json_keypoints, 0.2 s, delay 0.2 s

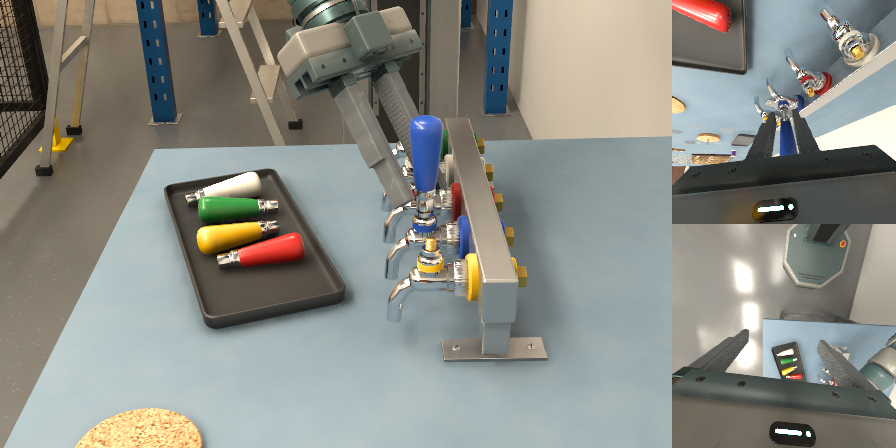R 478 -213 361, 0 0 -100, 0 100 0, 128. L 848 55 114, 46 45 -77, -71 71 0, 30. Camera 1564 72 471, -87 -11 -48, -11 99 -4
{"right": {"points": [478.0, -213.8, 480.6, 477.8, -287.5, 360.4, 477.9, -139.5, 360.7]}, "left": {"points": [793.6, 1.1, 205.8, 830.8, 73.2, 113.8, 866.1, 37.8, 114.0]}}

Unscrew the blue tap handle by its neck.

{"right": {"points": [478.0, -212.2, 480.4, 477.8, -286.1, 360.3, 478.0, -138.1, 360.4]}, "left": {"points": [767.7, 54.1, 201.9, 841.6, 87.7, 110.1, 847.1, 38.0, 109.9]}}
